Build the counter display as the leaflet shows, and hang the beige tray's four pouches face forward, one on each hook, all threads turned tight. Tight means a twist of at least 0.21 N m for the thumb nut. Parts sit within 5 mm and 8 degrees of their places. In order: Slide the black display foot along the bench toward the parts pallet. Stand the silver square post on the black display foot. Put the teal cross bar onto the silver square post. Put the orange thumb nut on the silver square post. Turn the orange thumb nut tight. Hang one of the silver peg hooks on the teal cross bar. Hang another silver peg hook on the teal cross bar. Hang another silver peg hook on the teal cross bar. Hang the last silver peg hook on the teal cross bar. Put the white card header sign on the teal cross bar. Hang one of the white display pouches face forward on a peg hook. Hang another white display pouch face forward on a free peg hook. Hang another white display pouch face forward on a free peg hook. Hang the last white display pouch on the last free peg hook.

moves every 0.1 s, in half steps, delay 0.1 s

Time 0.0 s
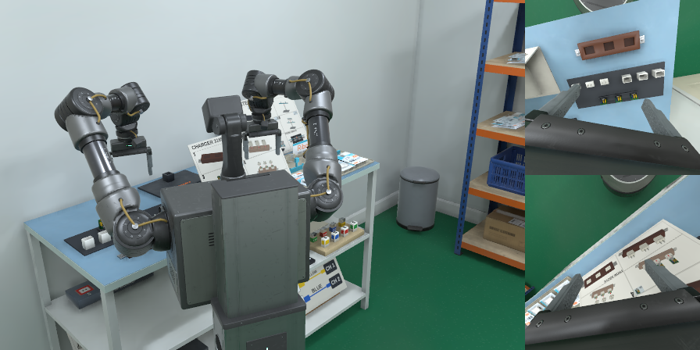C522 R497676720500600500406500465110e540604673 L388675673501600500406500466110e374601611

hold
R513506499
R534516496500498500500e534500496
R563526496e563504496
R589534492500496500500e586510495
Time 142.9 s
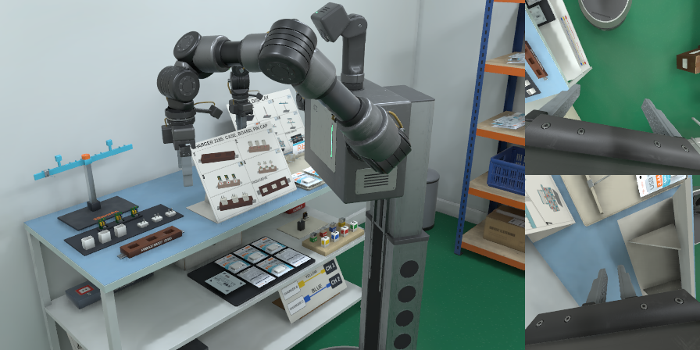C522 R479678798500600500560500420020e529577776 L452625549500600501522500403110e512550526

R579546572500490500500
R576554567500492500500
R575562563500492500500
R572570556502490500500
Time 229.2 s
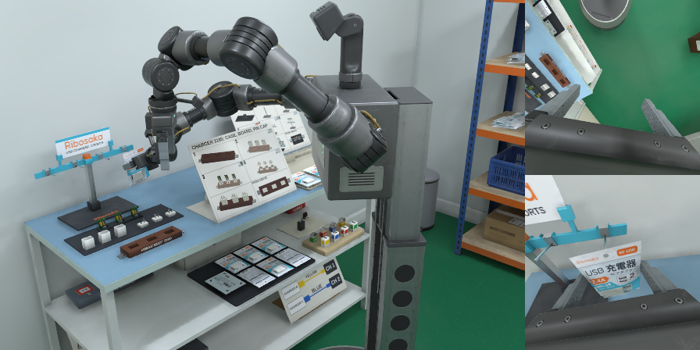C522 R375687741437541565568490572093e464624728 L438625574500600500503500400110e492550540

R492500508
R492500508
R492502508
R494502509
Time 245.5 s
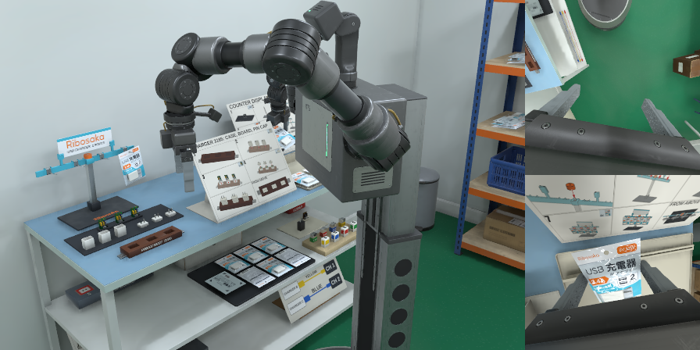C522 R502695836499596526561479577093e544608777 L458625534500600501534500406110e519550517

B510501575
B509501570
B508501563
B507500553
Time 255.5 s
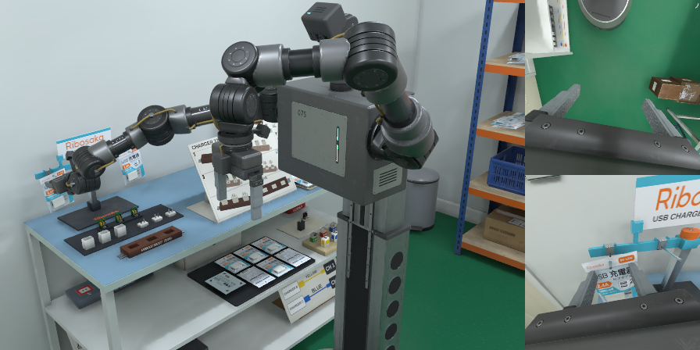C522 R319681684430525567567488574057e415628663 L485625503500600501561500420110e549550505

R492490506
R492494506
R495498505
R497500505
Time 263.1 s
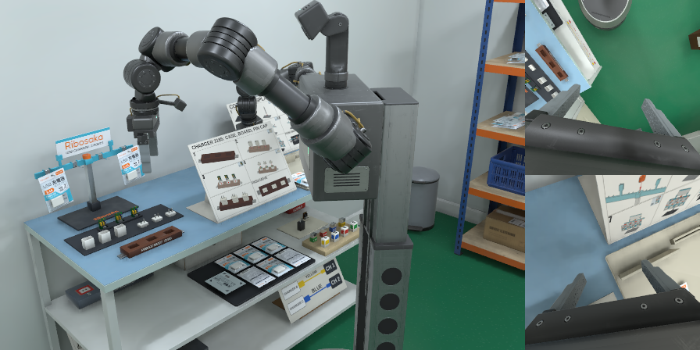C522 R490701819507596527581478554099e541617786 L428625570500600501503500400110e481550535

R587508508461492490500e520488501
R587504506461490490500e508486500
R592502505461490490500e496486499
R598502503463492492500e493488502
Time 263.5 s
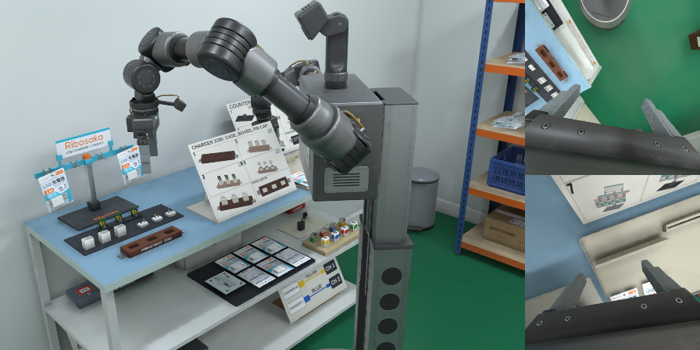C522 R508703821513599502576489564099e543614786 L428625570500600500503500400110e481550535

R606504498467494493500e500488502
R614508492476496496500e527478501
R616514484488496497500e557466496
R612520473496498499500e575458490
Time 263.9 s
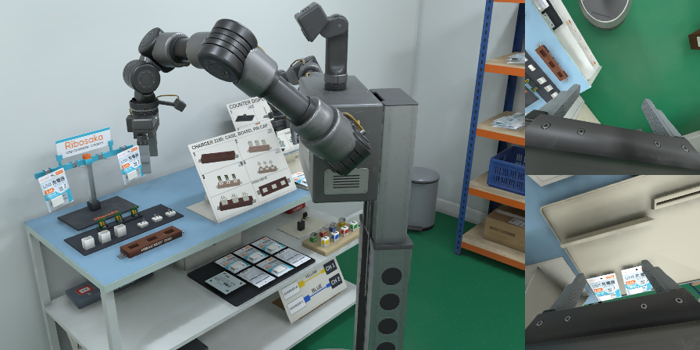C522 R529704821518597483573499569099e548610785 L428625570501600500503500400110e481550536

R606528459498500500500
R595536450
R584542445
R564538452
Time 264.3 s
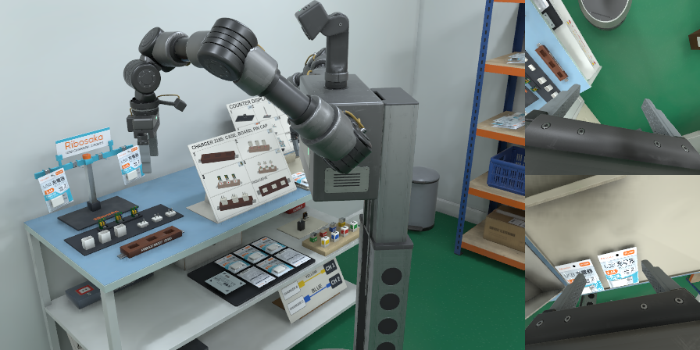C522 R550710813518597481572500569099e563605783 L428625570500600501503501400110e481550535

R544526466
R523512481
hold
hold
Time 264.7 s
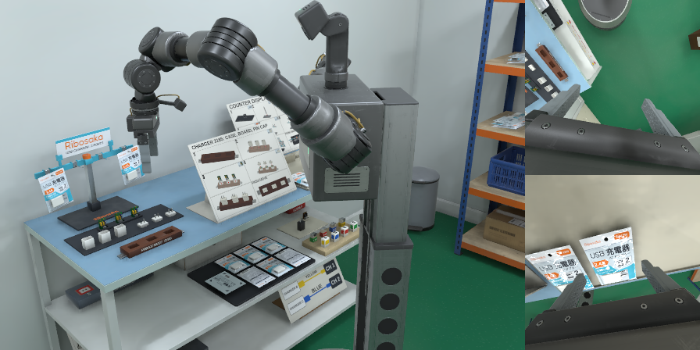C522 R558715807518597481572500569099e569604781 L428625570500600500503500400110e481550535

R498500500
hold
R500500500
hold
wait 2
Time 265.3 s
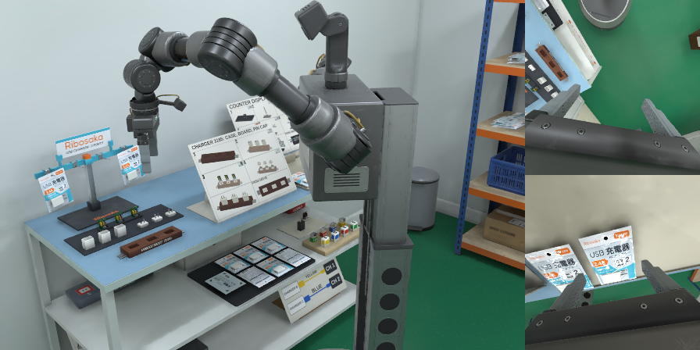C522 R558715807518597481572500569099e569604781 L428625570500600500503500400110e481550535

R500518502500498500500e495518503
R500536502500498498500
R498546501
R500544500
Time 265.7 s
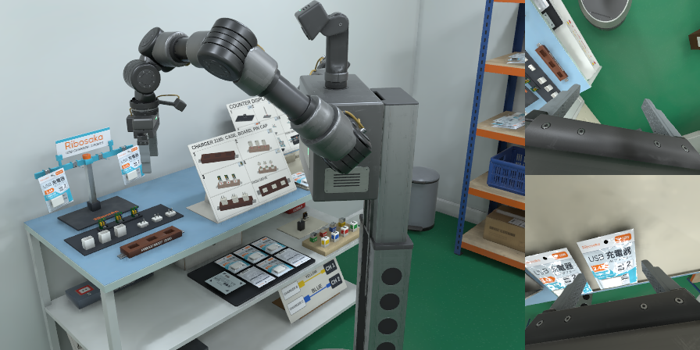C522 R558721807519596482572499570099e566608782 L428625570500600500503500400110e481550535

R500538500
R502526500
R500512500
hold
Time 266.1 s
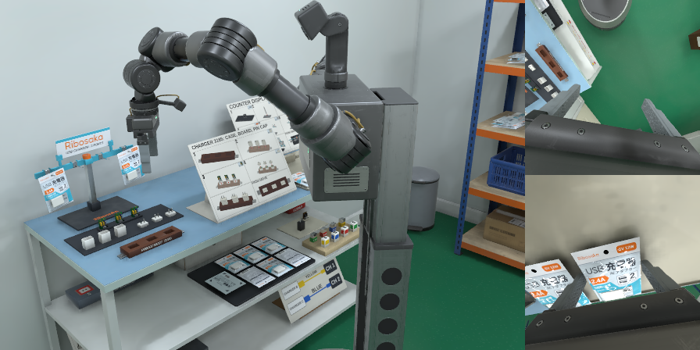C522 R558727807519596481572499570099e563612783 L428625570500600500503500400110e481550535

hold
R500500500500500500493
hold
hold
hold
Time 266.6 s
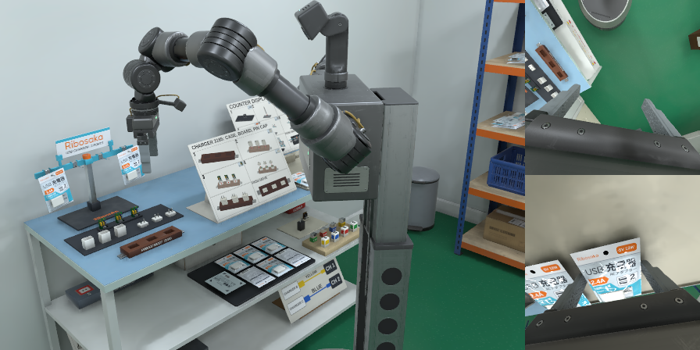C522 R558727807519596482572499570094e563612783 L428625570500600500503500400110e481550535

R500500498500500500493
hold
hold
hold
R500476500
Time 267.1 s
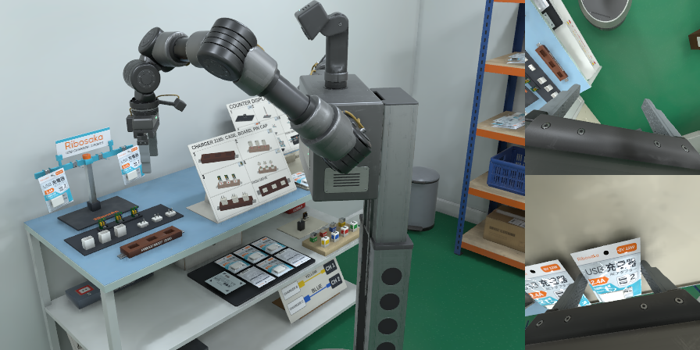C522 R558727807519596482572499570093e563612783 L428625570500600500503500400110e481550535

R495454503
R474442512
R442446524500500500500
R416458536502500500500
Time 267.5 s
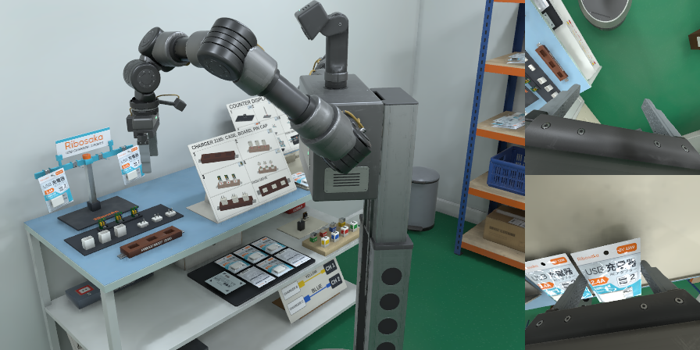C522 R555718809519597482572499570093e563607783 L428625570500600500503500400110e481550535

R400468543505498503500e448514511
R392472544508498508500
R392472542510498511500
R394472537512498511500
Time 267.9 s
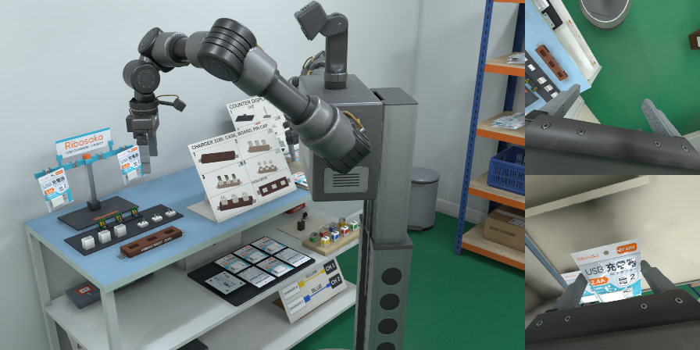C522 R534711817515598486571499570093e553609785 L428625570501600500503500400110e481550535

R393470532513498514500
R389470529515498514500
R390470527515500514500
R387470521515498514500
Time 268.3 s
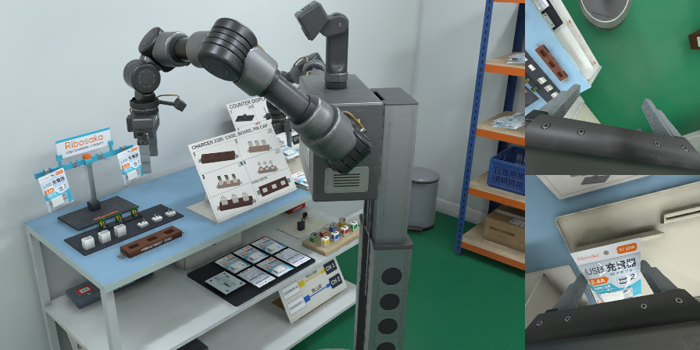C522 R512705823506600495570499571093e545611786 L428625570500600500503500400110e481550535

R388466517514498516500
R388466508516498517500
R386464500516498517500
R387464491516498517500
